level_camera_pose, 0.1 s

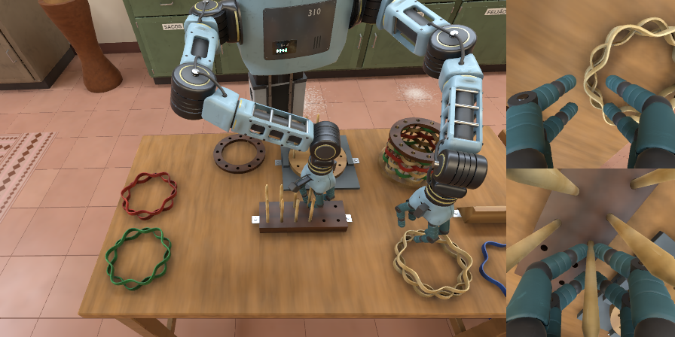R 134 687 469, 0 100 0, -56 0 83, 3, tips 18 -9 131, 19 10 131, -19 6 130, -19 -6 130. L 363 665 361, 0 100 0, 50 0 -87, 31, tips 19 24 131, 19 -23 131, -19 -23 131, -19 23 131. Base. Camera 742, -4 76 65, 100 5 0
R533672367500600500444500583003t500500500i500500500m500500500r500500500 L591666340500600500550500413031t500500500i500500500m500500500r500500500 B500500500

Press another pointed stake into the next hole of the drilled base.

R533669367500600500444500583000t500509496i500484493m500490495r500510495
